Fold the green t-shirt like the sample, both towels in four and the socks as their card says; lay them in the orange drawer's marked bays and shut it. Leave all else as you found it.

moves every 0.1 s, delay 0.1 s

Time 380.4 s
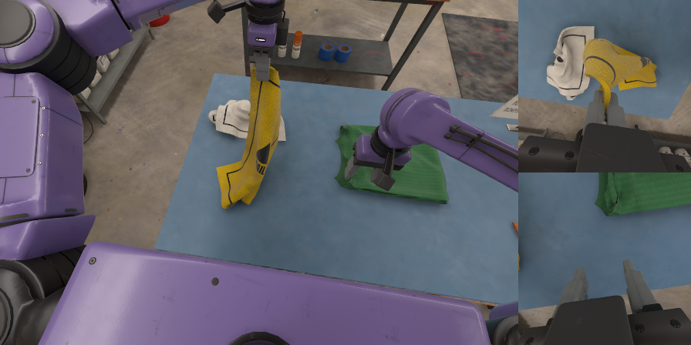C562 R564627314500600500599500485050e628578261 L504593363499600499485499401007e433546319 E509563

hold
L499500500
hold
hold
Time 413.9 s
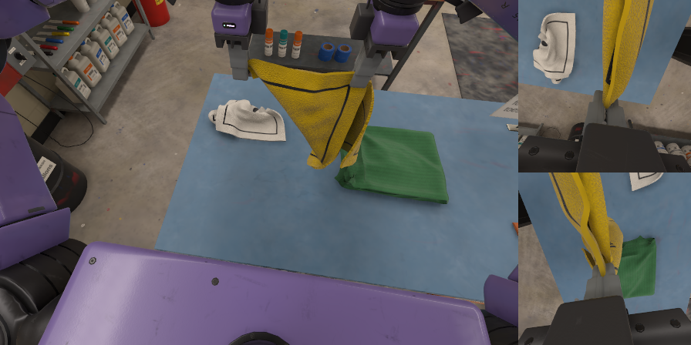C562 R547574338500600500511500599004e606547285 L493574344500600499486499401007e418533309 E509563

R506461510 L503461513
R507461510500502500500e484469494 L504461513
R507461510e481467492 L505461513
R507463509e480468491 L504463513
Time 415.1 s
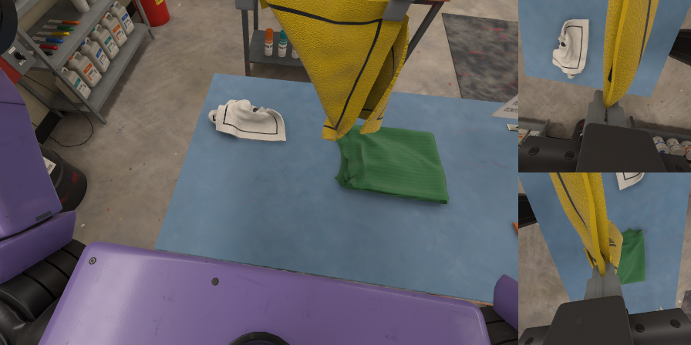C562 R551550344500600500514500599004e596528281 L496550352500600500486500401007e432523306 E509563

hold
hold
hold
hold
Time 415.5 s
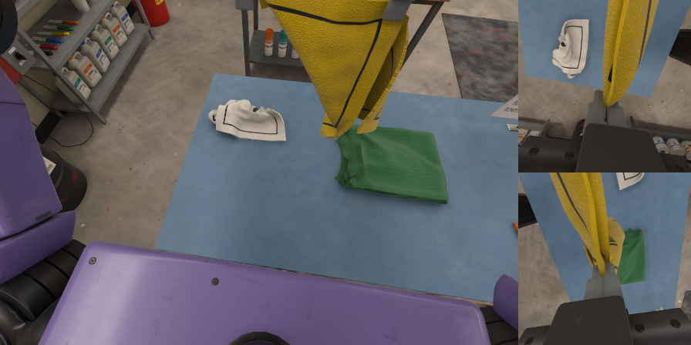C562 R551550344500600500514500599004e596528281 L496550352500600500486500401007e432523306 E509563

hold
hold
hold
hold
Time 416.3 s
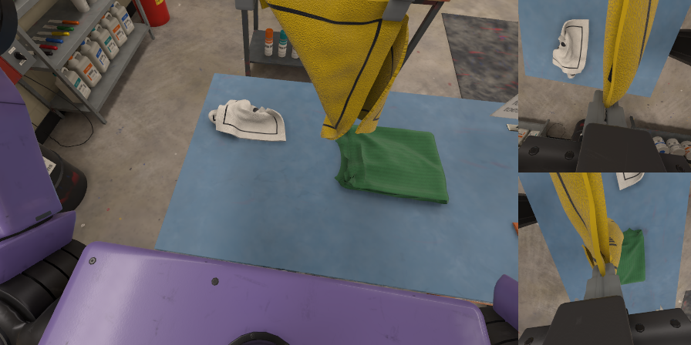C562 R551550344500600500514500599004e596528281 L496550352500600500486500401007e432523306 E509563

hold
hold
hold
hold
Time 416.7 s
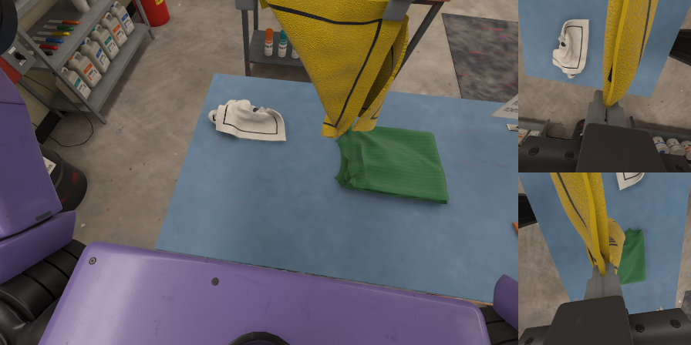C562 R551550344500600500514500599004e596528281 L496550352500600500486500401007e432523306 E509563

hold
E499496
E491477
E480448
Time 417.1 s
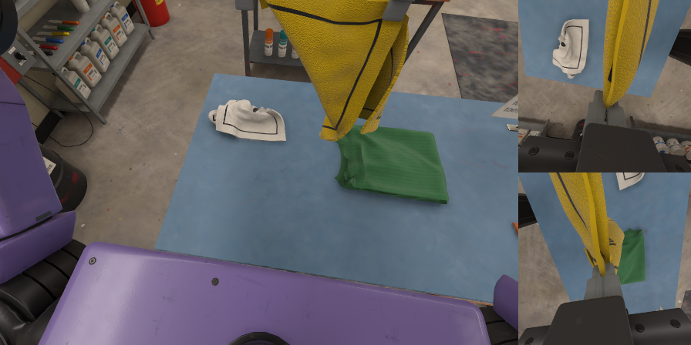C562 R551550344500600500514500599004e596529281 L496550352500600500486500401007e432523306 E509563

E470424
E468419
E475437
hold
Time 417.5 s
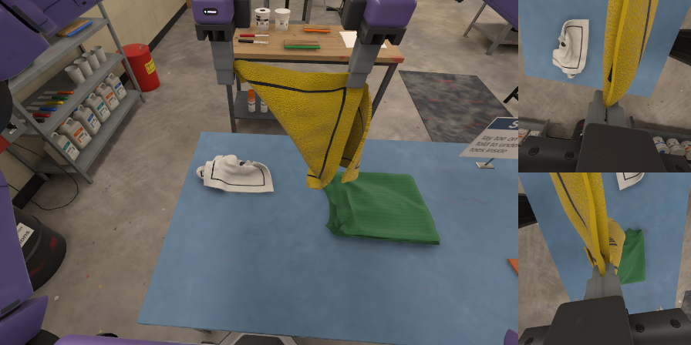C548 R541554345500600500504500600004e591532286 L485554347500600500496500400007e425527295 E503549

hold
hold
hold
hold
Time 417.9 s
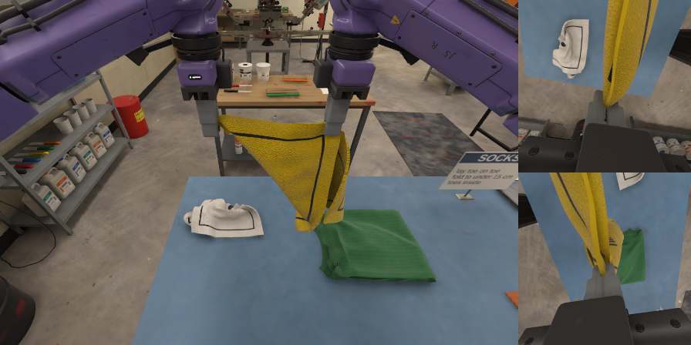C541 R535556345500600500499500600004e588535289 L479556344500600500501500400007e422530289 E500541

hold
hold
hold
hold
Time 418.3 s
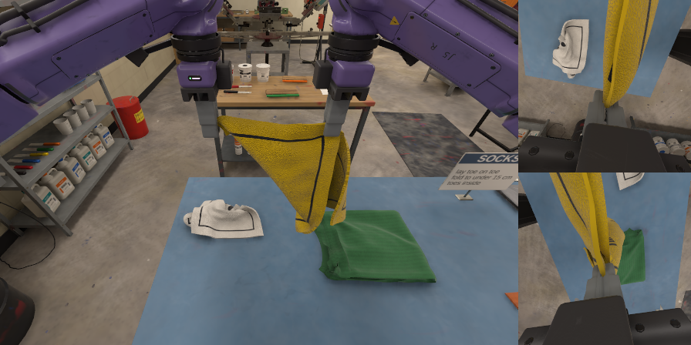C541 R535556345500600500499500600004e588535289 L479556344500600500501500400007e422530289 E500541

hold
hold
hold
hold
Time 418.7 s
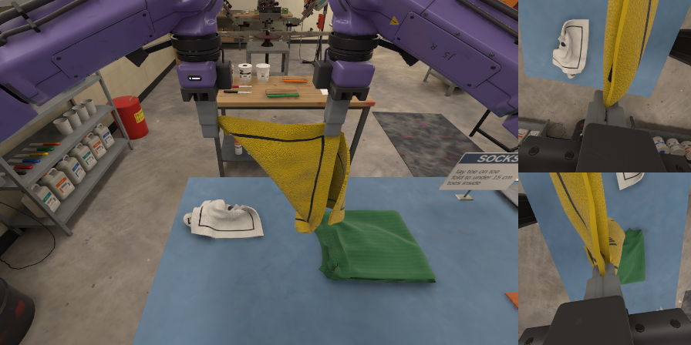C541 R535556345500600500499500600004e588535289 L479556344500600500501500400007e422530289 E500541

hold
hold
hold
R492508496 L490507496
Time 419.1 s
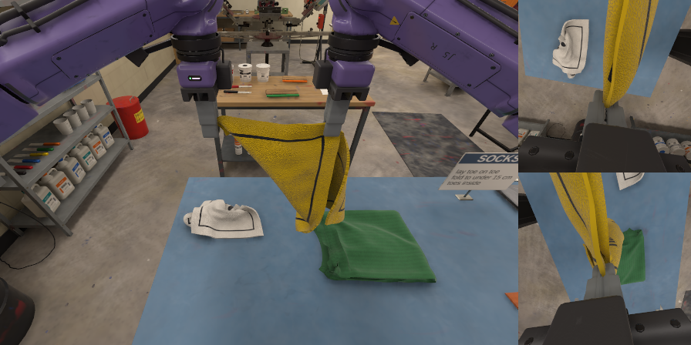C541 R535556345500600500499500600004e588535289 L479556344500600500501500400007e422530289 E500541

R484515492 L482514492
R476520489 L475520489
R473521488 L472521488
R473521487 L472521488e466513494
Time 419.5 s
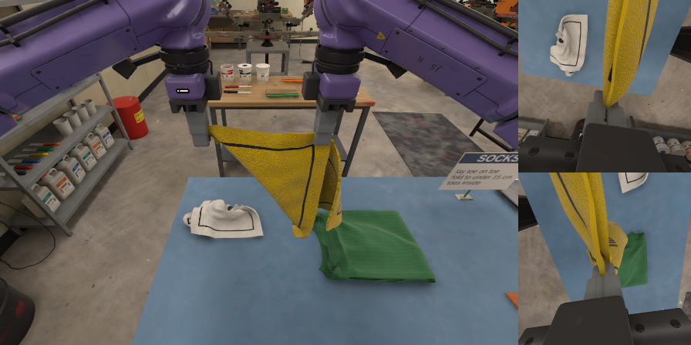C541 R529561342500600500499500600004e588536290 L473561342500600500501500400007e416531288 E500541

R475521487e496508508 L474521488e467515493
R476521488e495509509 L476521488
R476521488 L476521487
R476521488 L474520488
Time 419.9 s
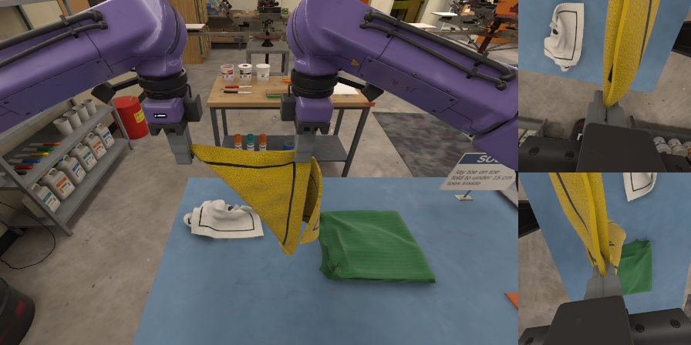C541 R520568338500600500499500600004e587538293 L464568338500600500501500400007e405536286 E500541

R476520488 L475519488
R483515491 L482513491
L491507495
R499503499
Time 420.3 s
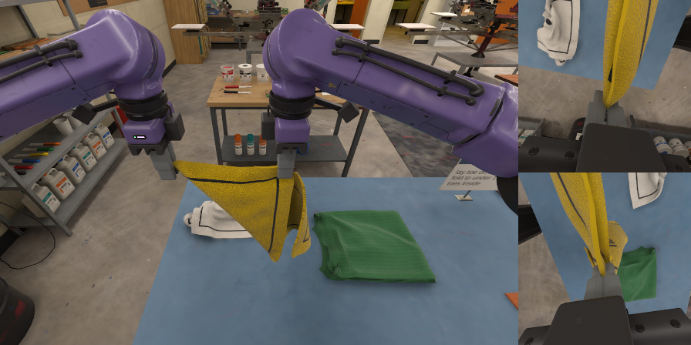C541 R513574335500600500499500600004e585540295 L457574334500600500501500400007e396540282 E500541

hold
hold
hold
hold
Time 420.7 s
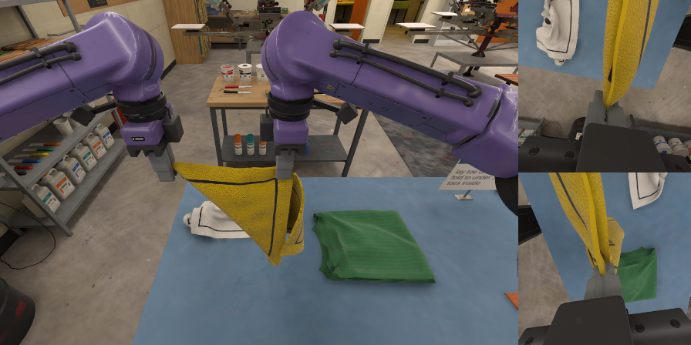C541 R513574335500600500499500600004e583540295 L457574334500600500501500400007e395541281 E500541

R499501499500501500509
hold
R502501500500500500509
hold
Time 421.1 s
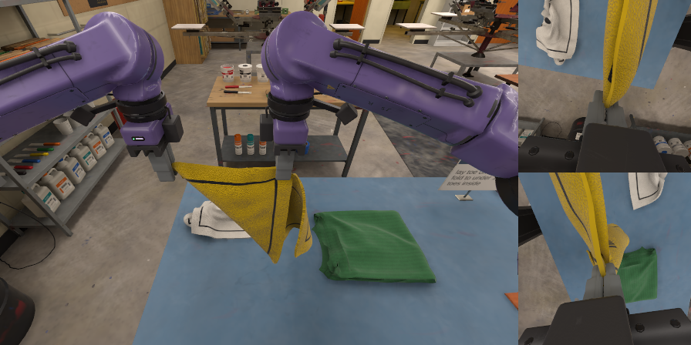C541 R513574335500600500500500600006e584540295 L457574334500600500501500400007e395541281 E500541

hold
hold
hold
R501501499
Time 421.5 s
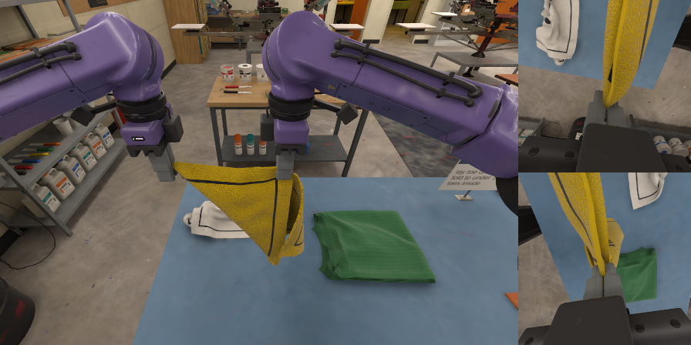C541 R513574335499600500499500600006e584540295 L457574334500600500501500400007e395541281 E500541

hold
R502501499
hold
hold
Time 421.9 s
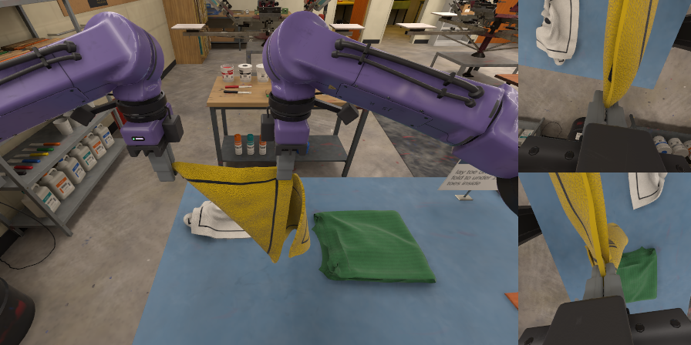C541 R513574335499600500499500600006e584540295 L457574334500600500501500400007e395541281 E500541

hold
hold
hold
hold
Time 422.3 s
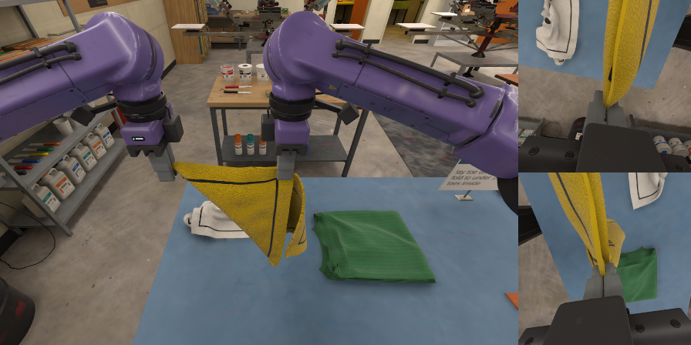C541 R513574335499600500499500600006e584540295 L457574334500600500501500400007e395541281 E500541

hold
hold
hold
hold
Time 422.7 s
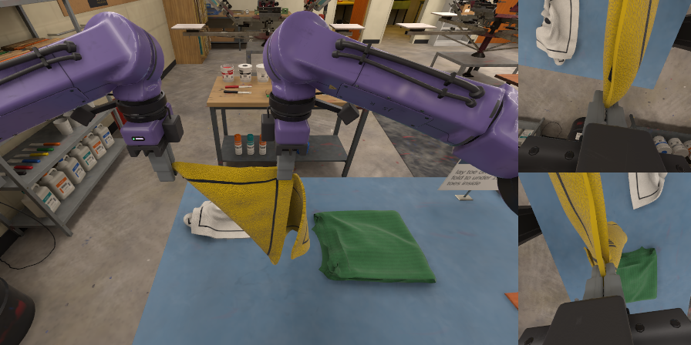C541 R513574335499600500499500600006e584540295 L457574334500600500501500400007e395541281 E500541

hold
hold
hold
hold
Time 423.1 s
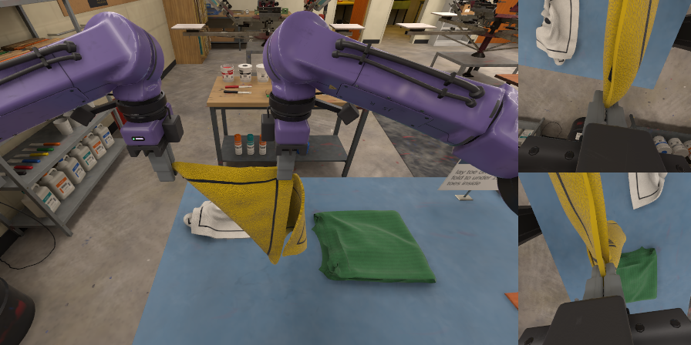C541 R513574335499600500499500600006e584540295 L457574334500600500501500400007e395541281 E500541

hold
hold
hold
hold
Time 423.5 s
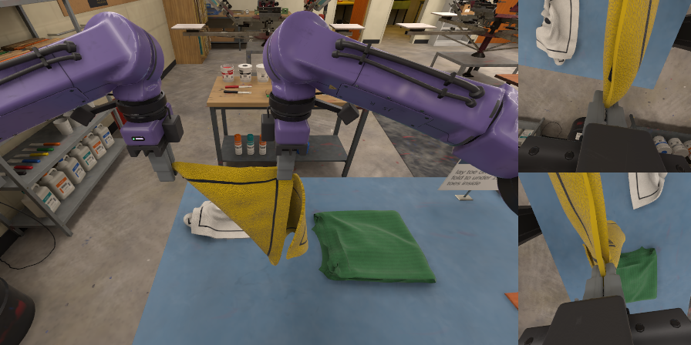C541 R513574335499600500499500600006e584540295 L457574334500600500501500400007e395541281 E500541

hold
hold
hold
hold
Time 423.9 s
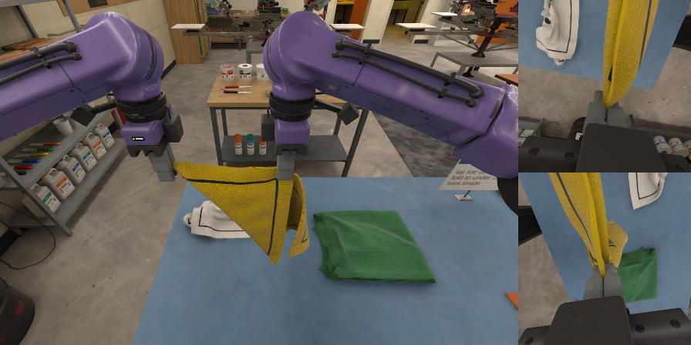C541 R513574335499600500499500600006e584540295 L457574334500600500501500400007e395541281 E500541

hold
hold
hold
hold
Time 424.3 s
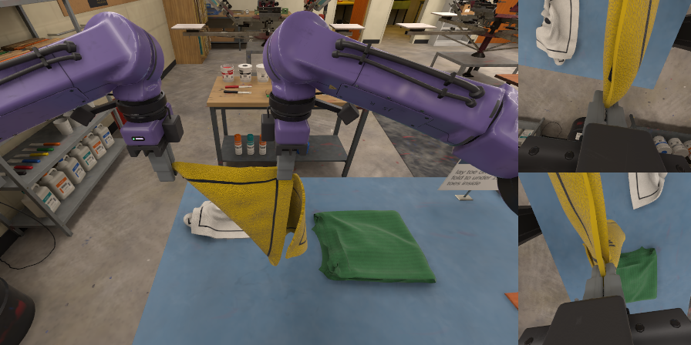C541 R513574335499600500499500600006e584540295 L457574334500600500501500400007e395541281 E500541

hold
hold
hold
hold
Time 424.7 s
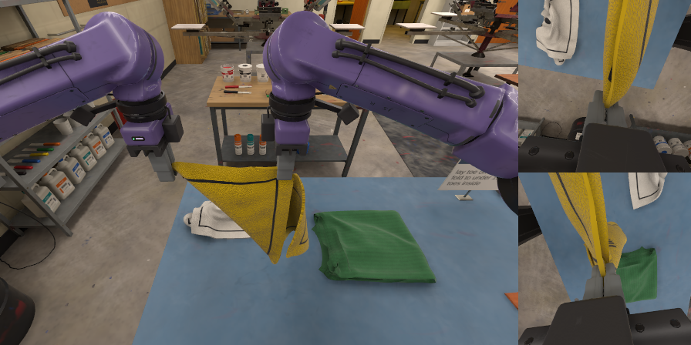C541 R513574335499600500499500600006e584540295 L457574334500600500501500400007e395541281 E500541

hold
hold
hold
hold
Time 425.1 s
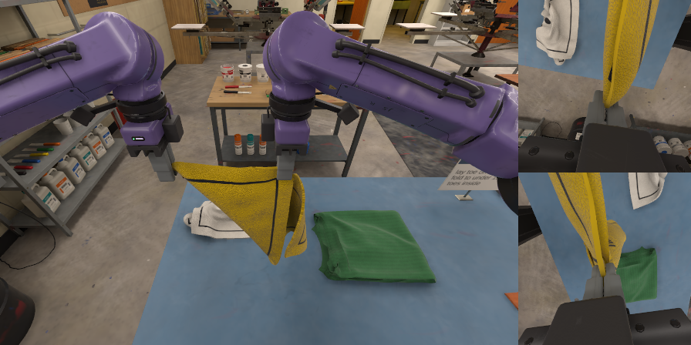C541 R513574335499600500499500600006e584540295 L457574334500600500501500400007e395541281 E500541

hold
hold
hold
hold
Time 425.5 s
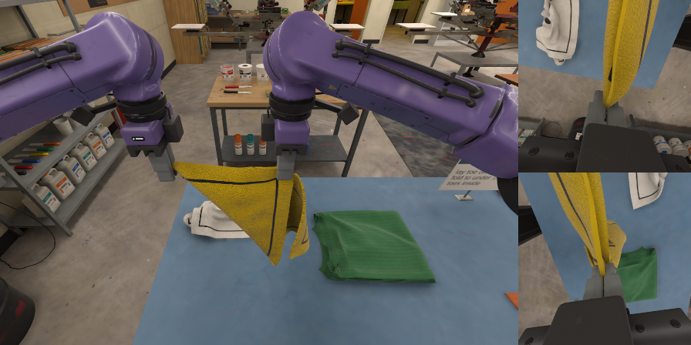C541 R513574335499600500499500600006e584540295 L457574334500600500501500400007e395541281 E500541

hold
hold
hold
hold
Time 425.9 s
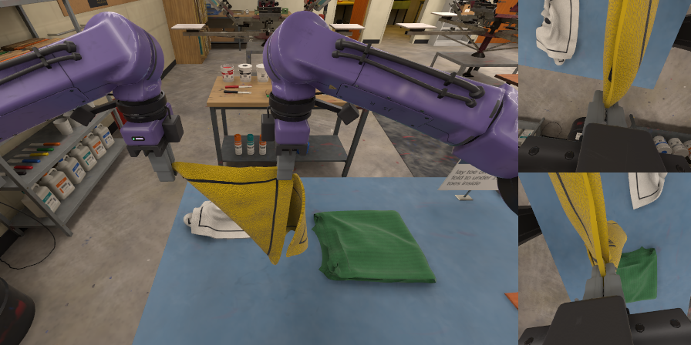C541 R513574335499600500499500600006e584540295 L457574334500600500501500400007e395541281 E500541

hold
R498501500500494499500
R496501500500489499500
R493501500500484499500
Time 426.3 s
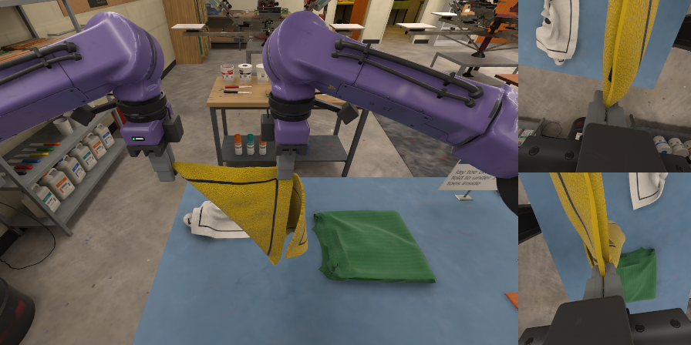C541 R513574335500600500496500600006e584540295 L457574334500600500501500400007e395541281 E500541

R493501499500483500500e494509507
R493501499500482500500
R493500499500483500500
R493500500500483500500
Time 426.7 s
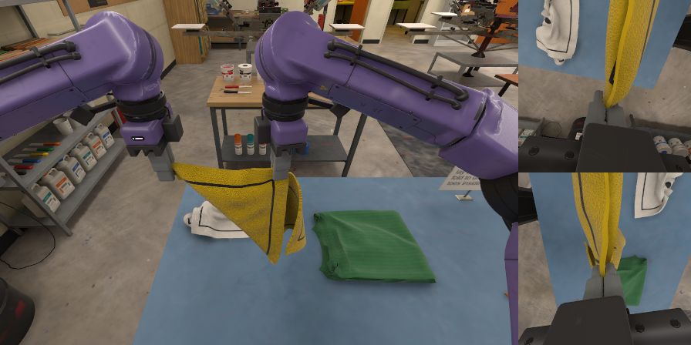C541 R511574335500600500476500597006e582543297 L457574334500600500501500400007e395541281 E500541

R492500500500483500500
R492500500500483500500
R492500499500482500500
R495500499500482500500e496509505
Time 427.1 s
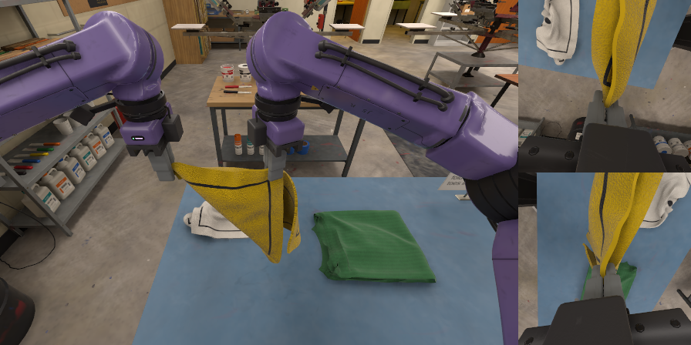C541 R508574335500600500456500590006e579544299 L457574334500600500501500400007e395541281 E500541

R498500499500480500500e496510506
R499500499500480500500
R499499499500479500500
R499500499500479500500
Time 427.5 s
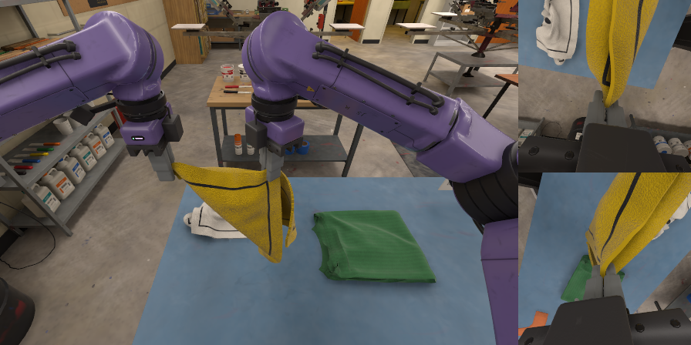C541 R507574335500600500436500577006e578547300 L457574334500600500501500400007e395541281 E500541

R499499499500479500500
R499500499500479500500e500502501
R499500499500479500500 L500500500
R500500499500479500500e500499500
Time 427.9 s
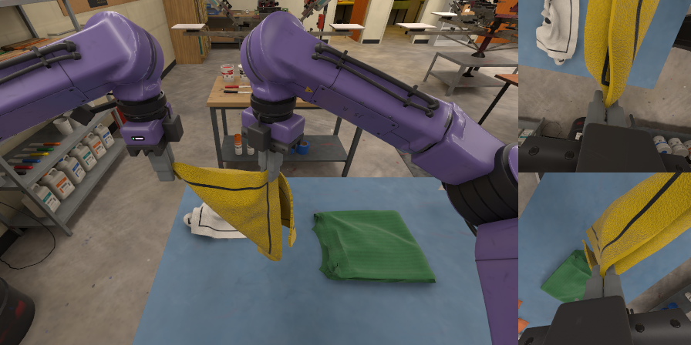C541 R506574334500600500419500558006e577549301 L457574334500600500501500400007e395541281 E500541

R500500499500479500500
R500500499500479500500e500500500
R499499499500479500500
R499500499500480500500e500498499
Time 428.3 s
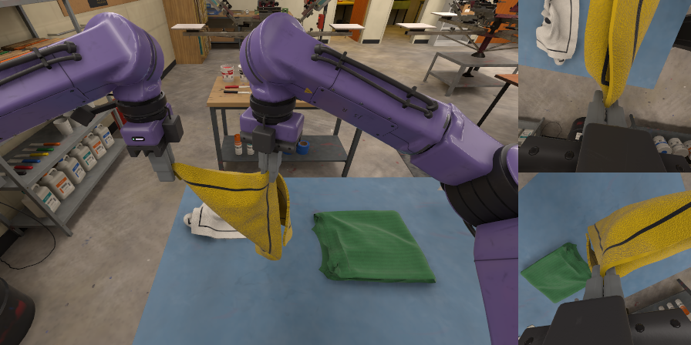C541 R506575334500600500406500535005e577550302 L457574334500600500501500400007e395541281 E500541

R499500499500480500500
R499500499500480500500e500499499
R499499498500479501500
R499499498500479500500e499500500
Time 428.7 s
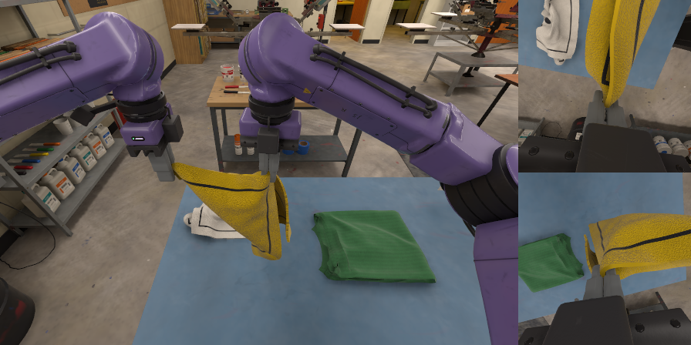C541 R506574334500600500401500511005e577549302 L457574334500600500501500400007e395541281 E500541

R500499499500479500500e501499499
R500500499500479500500
R499500499500479500500e501499499
R499500499500479500500
